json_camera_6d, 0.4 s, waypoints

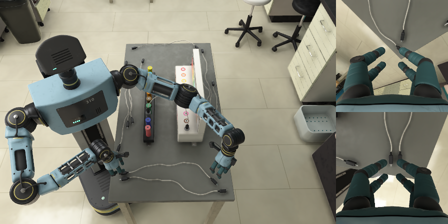R -239 270 1293, 20 52 83, 20 81 -55, 19, tips 19 -17 131, 19 18 131, -19 17 131, -19 -17 131. L 235 270 1213, -13 75 65, 70 -39 60, 28, tips 19 22 131, 19 -22 131, -19 -22 131, -19 22 131. Base. Camera 1306, 0 -58 -82
{"right": {"position": [-0.239, 0.270, 1.293], "rotation": [0.959, -0.275, -0.064, 0.195, 0.812, -0.551], "gripper": 0.019, "thumb": [0.019, -0.017, 0.131], "index": [0.019, 0.018, 0.131], "middle": [-0.019, 0.017, 0.131], "ring": [-0.019, -0.017, 0.131]}, "left": {"position": [0.235, 0.270, 1.213], "rotation": [-0.703, -0.531, 0.473, 0.699, -0.395, 0.597], "gripper": 0.028, "thumb": [0.019, 0.022, 0.131], "index": [0.019, -0.022, 0.131], "middle": [-0.019, -0.022, 0.131], "ring": [-0.019, 0.022, 0.131]}, "base": [0.000, 0.000, 0.000]}

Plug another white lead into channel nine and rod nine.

{"right": {"position": [-0.231, 0.284, 1.324], "rotation": [0.969, -0.175, 0.176, 0.245, 0.789, -0.563], "gripper": 0.019, "thumb": [0.019, -0.018, 0.132], "index": [0.019, 0.018, 0.132], "middle": [-0.019, 0.017, 0.132], "ring": [-0.019, -0.018, 0.131]}, "left": {"position": [0.238, 0.322, 1.295], "rotation": [-0.615, -0.617, 0.491, 0.788, -0.500, 0.358], "gripper": 0.027, "thumb": [0.019, 0.022, 0.131], "index": [0.019, -0.023, 0.131], "middle": [-0.019, -0.022, 0.131], "ring": [-0.019, 0.023, 0.131]}, "base": [0.000, 0.000, 0.000]}
